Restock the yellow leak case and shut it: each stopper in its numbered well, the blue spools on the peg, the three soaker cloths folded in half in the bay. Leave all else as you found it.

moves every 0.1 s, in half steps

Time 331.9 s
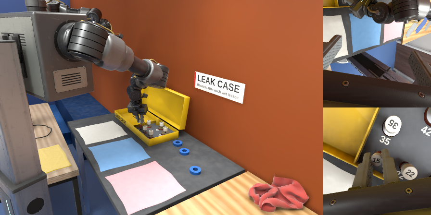C520 R468636567512594532593500464016e493550497 L433542584538576448520438424110e343478598

R500500497
R500502497
R500506497
R500508497
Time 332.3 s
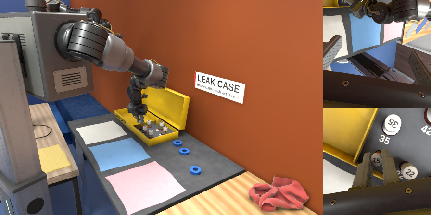C520 R468637567512594532593500465016e493550496 L433542584538576448520438424110e343478598

R498512499
R500514500
R500514500
R500514500
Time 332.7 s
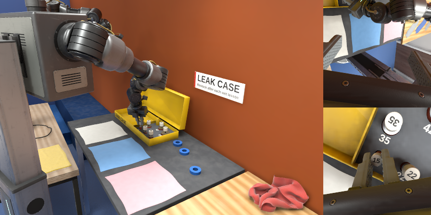C520 R468639567512594532593500464016e492552496 L433542584538576448520438424110e343478598

R500514500
R500512500
R500508500
R500506500
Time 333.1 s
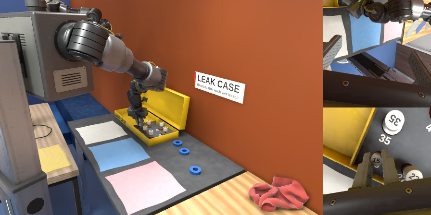C520 R468642567512594532593500465016e491553496 L433542584538576448520438424110e343478598

hold
R501502498
hold
hold
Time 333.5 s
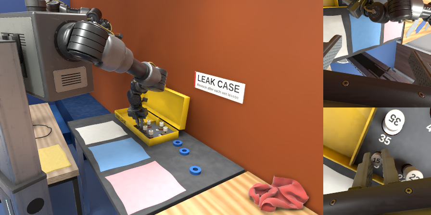C520 R468642567512594532594500465016e491553496 L433542584538576448520438424110e343478598

hold
R500500500500500500520
hold
hold
hold
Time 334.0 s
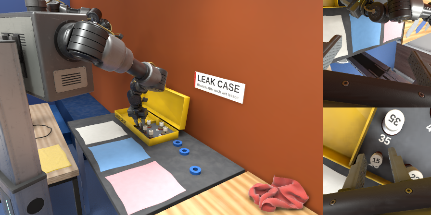C520 R468642567512594532594500465036e491554496 L433542584538576448520438424110e343478598

hold
hold
R500482500
R501464498
R511440493
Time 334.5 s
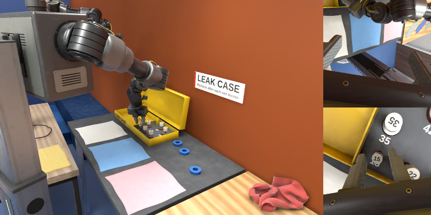C520 R468638567512594532594500465036e492552496 L433542584538576448520438424110e343478598

R522434482500502500500e540462492
R549448465
R568476450498504499500
R557494459
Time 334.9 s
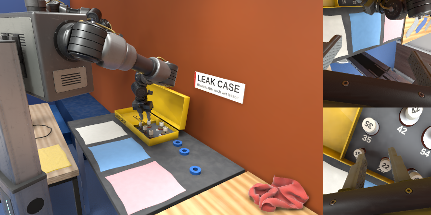C520 R478629560513594532593500463036e503547491 L433542584538576448520438424110e343478598

hold
hold
hold
hold
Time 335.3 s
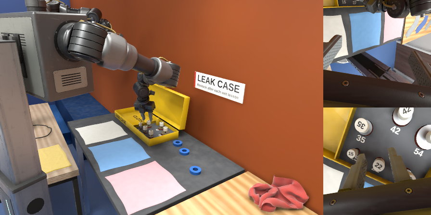C520 R479629559513594532593500463036e505547489 L433542584538576448520438424110e343478598

hold
R537498474500502500536
R572498448
R596498431500504500500e572490419
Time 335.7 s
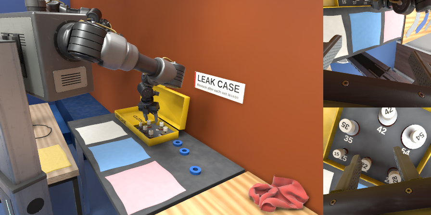C520 R487629553514594531592499462060e509546484 L432542585538576448520438424110e343478598

R594500433500504503500e566486420
R595502436e558486421
R595508438500502500500e551490420
R591512443e542492424
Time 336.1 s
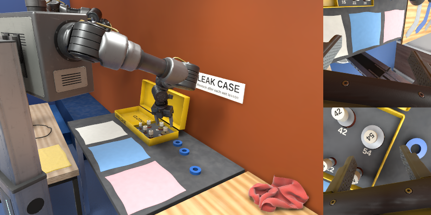C520 R504629542514594531592500460072e521544468 L433542584538576448520438424110e343478598

R591518446e536494428
R586536449e524504439
R570556459
R540572476
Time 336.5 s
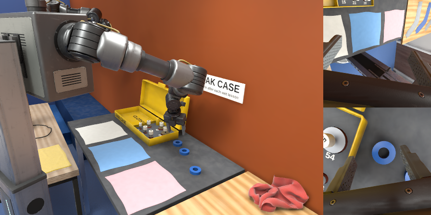C520 R522638531514594531592500460072e526545456 L433542584538576448520438424110e343478598

R516572493
R498566499
R497554500
R497538500
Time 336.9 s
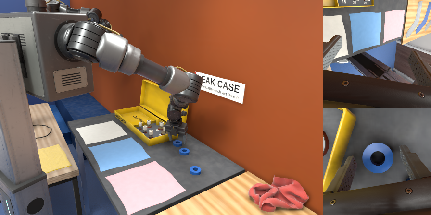C520 R522650531514594531592500460072e523552456 L433542585538576448520438424110e343478598

R498524499
hold
hold
hold
R499500502500502500495
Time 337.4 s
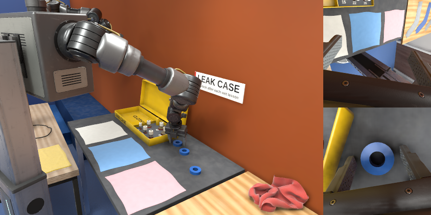C520 R522652531514594531592500460072e522554456 L433542584538576448520438424110e343478598

hold
R500500500500500500500
R501500498500500500495
hold
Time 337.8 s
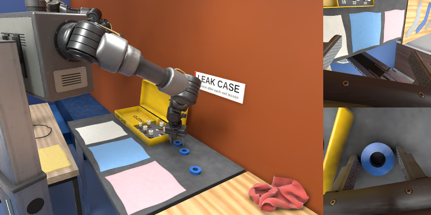C520 R522652531514594531591500459062e522554456 L433542584538576448520438424110e343478598

R500500500500500500495
hold
R500498500500500500495
hold
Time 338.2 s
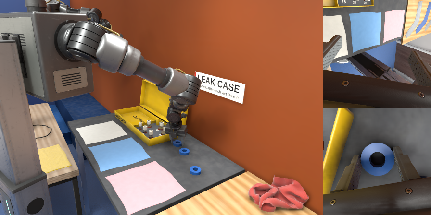C520 R522652531514594531591500459052e522554456 L433542584538576448520438424110e343478598

R500500500500500500495
hold
R500500500500500500495
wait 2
R500484500
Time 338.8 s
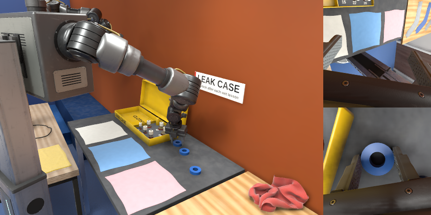C520 R523652531514594531591500459051e522554456 L433542584538576448520438424110e343478598

R500466500e513476497
R500442500e521464494
R497428500e524458494
R493414505e524454494
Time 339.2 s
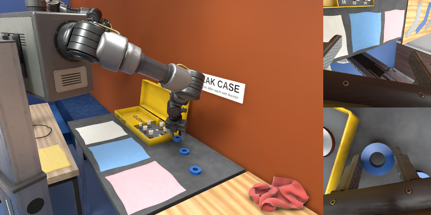C520 R522643531514594531591500459051e525548455 L433542584538576448520438424110e343478598

R487412513e518454507
R465436533499502502500
R444466555499504502500
R428488568500506500500
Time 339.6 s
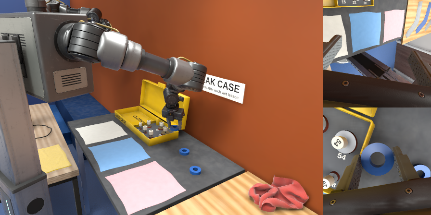C520 R518630535514594531591500459051e526542460 L433542584538576448520438424110e343478598

R429496574500506500500
R435500579500506500500e449506587
R446500585
R456498591501504498500
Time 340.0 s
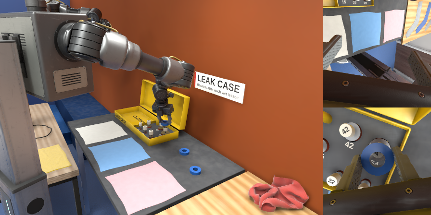C520 R504629552515594531589500455051e516544477 L433542584538576448520438424110e343478598

R463500594
R469498597500504500500
R470500592
R474500582501502498500
